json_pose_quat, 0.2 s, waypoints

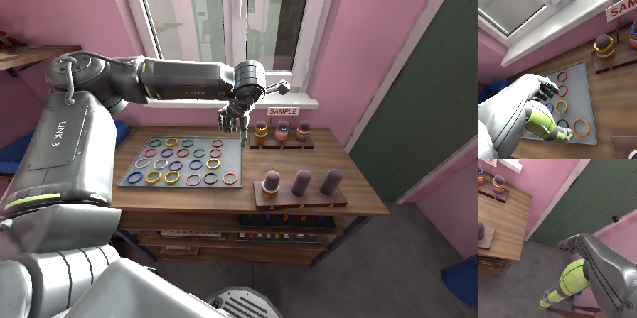R 450 -385 354, 0 0 -100, 100 0 0, 96, tips 15 -12 123, 21 106 124, 4 106 125, -13 107 122, -28 104 102. L 506 208 205, -1 -1 -100, -71 -71 1, 74, tips 15 -2 125, 22 -91 126, 4 -91 126, -12 -91 122, -28 -92 108. Base. Head 23 43. Camera 98 31 511, 67 28 -68, 39 -92 0
{"right": {"position": [0.450, -0.385, 0.354], "rotation": [0.001, -0.707, -0.708, 0.000], "gripper": 0.096, "thumb": [0.015, -0.012, 0.123], "index": [0.021, 0.106, 0.124], "middle": [0.004, 0.106, 0.125], "ring": [-0.013, 0.107, 0.122], "little": [-0.028, 0.104, 0.102]}, "left": {"position": [0.506, 0.208, 0.205], "rotation": [0.005, 0.924, -0.383, -0.004], "gripper": 0.074, "thumb": [0.015, -0.002, 0.125], "index": [0.022, -0.091, 0.126], "middle": [0.004, -0.091, 0.126], "ring": [-0.012, -0.091, 0.122], "little": [-0.028, -0.092, 0.108]}, "base": [0.000, 0.000, 0.000], "head": [0.399, 0.751]}

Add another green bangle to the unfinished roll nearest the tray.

{"left": {"position": [0.522, 0.263, 0.196], "rotation": [0.001, 0.932, -0.362, -0.005], "gripper": 0.075, "index": [0.022, -0.092, 0.126], "ring": [-0.012, -0.092, 0.122], "little": [-0.027, -0.091, 0.108]}}
